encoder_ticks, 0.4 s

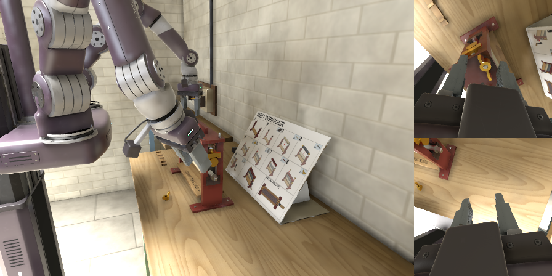R joints 58 23 1 131 -120 -39 44, 333 -392 277, 49 25 -84, 45 -89 -1, 40. L joints -3 30 6 100 -1 44 55, 473 165 265, 0 1 -100, 77 -63 -1, 50. Torso joints 793. Base. Camera 185 -898 499, 31 90 -30, 95 -32 -1
2704,2307,2060,3533,679,1601,2548,40,2009,2392,2119,3185,2041,2546,2669,50,793,0,0,2048

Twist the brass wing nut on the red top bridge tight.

2704,2308,2060,3533,678,1600,2548,40,2010,2401,2116,3172,2049,2555,2687,50,793,0,0,2048
